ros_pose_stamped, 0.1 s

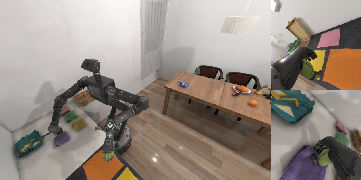R 534 -187 782, 1 9 -100, -12 -99 -9, 11, tips 16 38 121, 21 63 124, 4 64 123, -13 64 122, -27 66 109. L 407 460 961, 13 7 -99, -85 -50 -14, 51, tips 15 -14 124, 21 -80 125, 4 -80 125, -13 -80 122, -28 -82 110. Base. Camera 559 836 1774, -67 -47 -58, -55 83 -4
right_pose: {position: {x: 0.5343, y: -0.1867, z: 0.7817}, orientation: {x: -0.997, y: 0.060, z: -0.005, w: 0.043}}
right_gripper: {position: 0.0107}
right_thumb: {thumb_x: 0.0156, thumb_y: 0.0379, thumb_z: 0.1212}
right_index: {index_x: 0.0210, index_y: 0.0629, index_z: 0.1238}
right_middle: {middle_x: 0.0040, middle_y: 0.0644, middle_z: 0.1235}
right_ring: {ring_x: -0.0125, ring_y: 0.0639, ring_z: 0.1217}
right_little: {little_x: -0.0275, little_y: 0.0659, little_z: 0.1095}
left_pose: {position: {x: 0.4074, y: 0.4603, z: 0.9613}, orientation: {x: -0.866, y: 0.496, z: -0.038, w: 0.060}}
left_gripper: {position: 0.0514}
left_thumb: {thumb_x: 0.0149, thumb_y: -0.0136, thumb_z: 0.1242}
left_index: {index_x: 0.0212, index_y: -0.0799, index_z: 0.1251}
left_middle: {middle_x: 0.0042, middle_y: -0.0801, middle_z: 0.1255}
left_ring: {ring_x: -0.0130, ring_y: -0.0804, ring_z: 0.1220}
left_little: {little_x: -0.0278, little_y: -0.0824, little_z: 0.1095}
base: {forward: 0.0000, left: 0.0000, turn_left: 0.000}

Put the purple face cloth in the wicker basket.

right_pose: {position: {x: 0.5342, y: -0.1855, z: 0.7797}, orientation: {x: -0.997, y: 0.060, z: -0.004, w: 0.042}}
right_gripper: {position: 0.0005}
right_thumb: {thumb_x: 0.0174, thumb_y: 0.0479, thumb_z: 0.1181}
right_index: {index_x: 0.0208, index_y: 0.0567, index_z: 0.1226}
right_middle: {middle_x: 0.0040, middle_y: 0.0618, middle_z: 0.1233}
right_ring: {ring_x: -0.0125, ring_y: 0.0614, ring_z: 0.1217}
right_little: {little_x: -0.0275, little_y: 0.0639, little_z: 0.1095}
left_pose: {position: {x: 0.4074, y: 0.4603, z: 0.9614}, orientation: {x: -0.866, y: 0.496, z: -0.039, w: 0.060}}
left_gripper: {position: 0.0517}
left_thumb: {thumb_x: 0.0152, thumb_y: -0.0138, thumb_z: 0.1241}
left_index: {index_x: 0.0212, index_y: -0.0801, index_z: 0.1251}
left_middle: {middle_x: 0.0043, middle_y: -0.0798, middle_z: 0.1254}
left_ring: {ring_x: -0.0130, ring_y: -0.0806, ring_z: 0.1220}
left_little: {little_x: -0.0274, little_y: -0.0817, little_z: 0.1095}
base: {forward: -0.0001, left: -0.0001, turn_left: 0.000}
